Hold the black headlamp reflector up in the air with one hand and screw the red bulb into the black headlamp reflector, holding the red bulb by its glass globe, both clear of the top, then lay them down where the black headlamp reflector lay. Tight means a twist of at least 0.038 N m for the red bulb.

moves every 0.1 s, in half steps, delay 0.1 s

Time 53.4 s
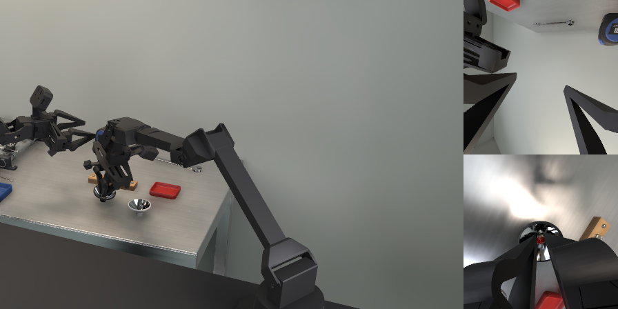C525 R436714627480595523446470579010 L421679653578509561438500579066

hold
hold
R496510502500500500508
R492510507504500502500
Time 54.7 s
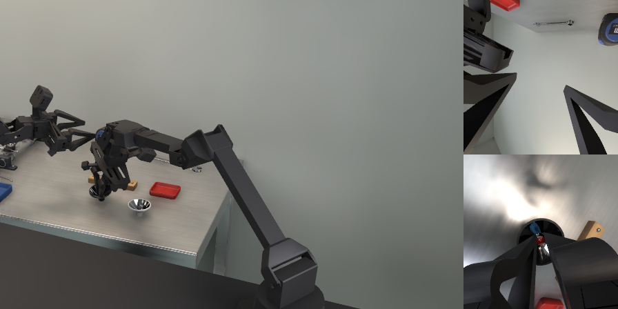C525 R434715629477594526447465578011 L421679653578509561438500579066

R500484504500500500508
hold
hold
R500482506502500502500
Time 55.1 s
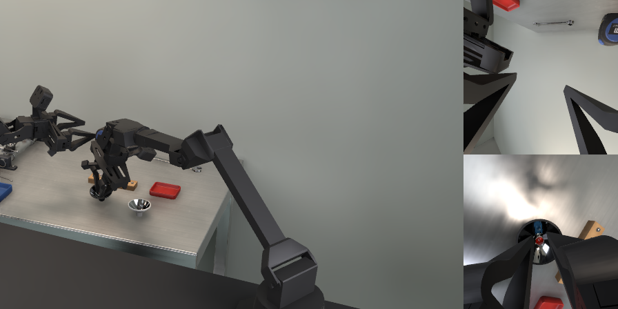C525 R434715628477594525447466578018 L421679653578509561438500579066

R500462504504500504500
R502438500506500506500
R508418495
R509398491509500507507
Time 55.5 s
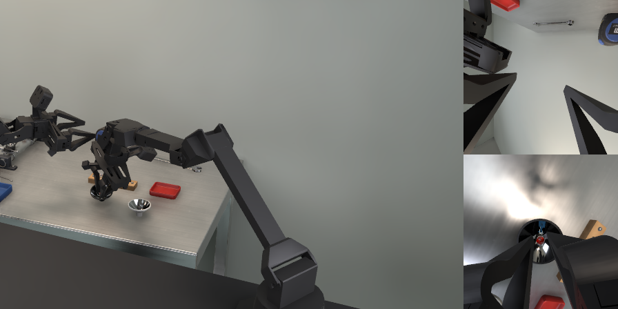C525 R435714628478594525447467578019 L421679653578510561438500579066

R513376489
R517366483509500507507
R521364480
R522368478
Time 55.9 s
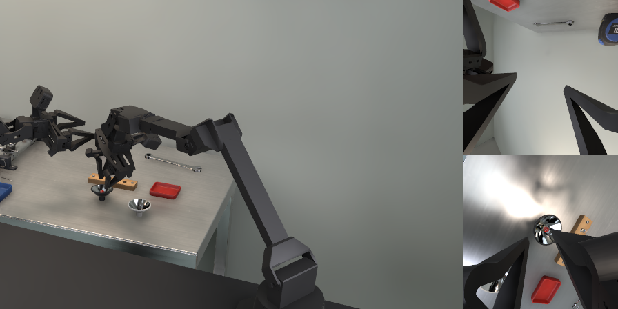C525 R437703625477594526447466578033 L421679653578510561438500579066

R519386483
R513406489
R508428493
hold
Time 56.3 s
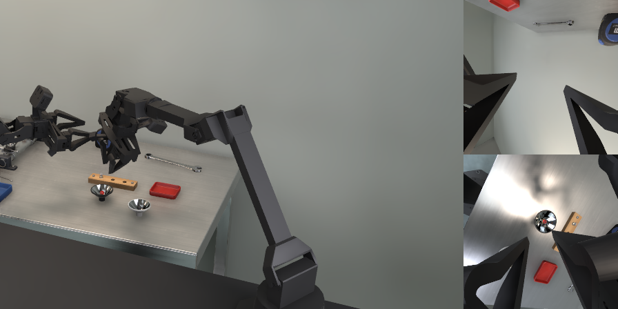C525 R440692622477594526447466578033 L421679653578510561438500579066

hold
hold
hold
hold
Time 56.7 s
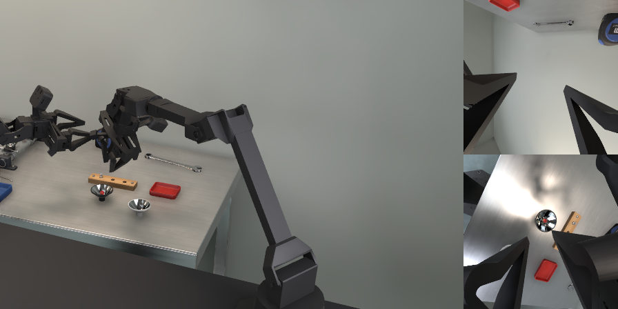C525 R441691621477594526447466578033 L421679653578510561438500579066

hold
hold
hold
hold
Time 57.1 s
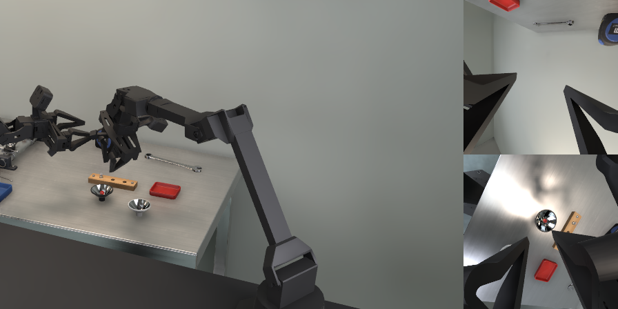C525 R441691621477594526447466578033 L421679653578510561438500579066

done
